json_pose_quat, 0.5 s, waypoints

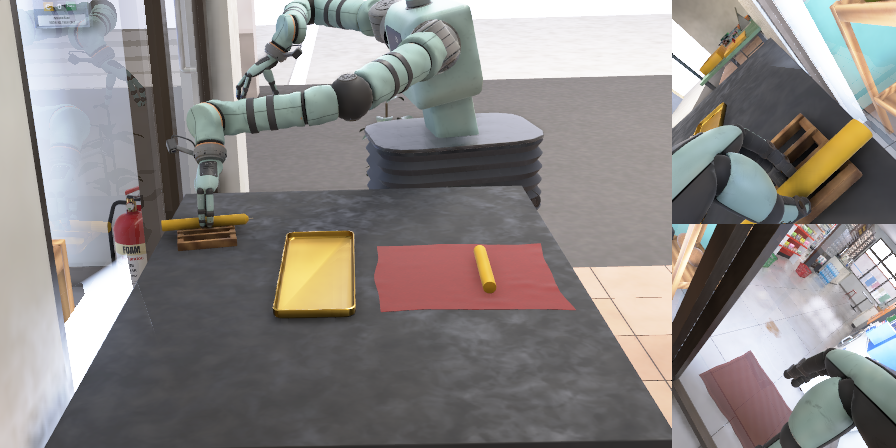R 469 -159 123, 0 0 -100, 99 10 0, 81, tips 13 -10 103, 18 89 104, 3 90 105. L 621 523 30, 8 0 -100, 3 -100 0, 20, tips 13 -22 105, 17 -55 105, 3 -55 106. Base. Camera 573 2183 606, -12 -93 -34, -99 14 -3
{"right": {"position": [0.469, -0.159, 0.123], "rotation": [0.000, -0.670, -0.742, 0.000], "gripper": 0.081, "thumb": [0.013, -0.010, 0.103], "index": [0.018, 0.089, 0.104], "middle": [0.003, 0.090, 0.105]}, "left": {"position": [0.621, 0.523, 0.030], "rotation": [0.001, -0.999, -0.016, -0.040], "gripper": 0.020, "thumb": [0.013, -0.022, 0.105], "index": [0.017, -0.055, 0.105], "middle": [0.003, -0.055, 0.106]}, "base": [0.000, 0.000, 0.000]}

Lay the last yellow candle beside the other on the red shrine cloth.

{"left": {"position": [0.621, 0.524, 0.031], "gripper": 0.003, "thumb": [0.014, -0.036, 0.102], "index": [0.017, -0.049, 0.104], "middle": [0.003, -0.050, 0.104]}}
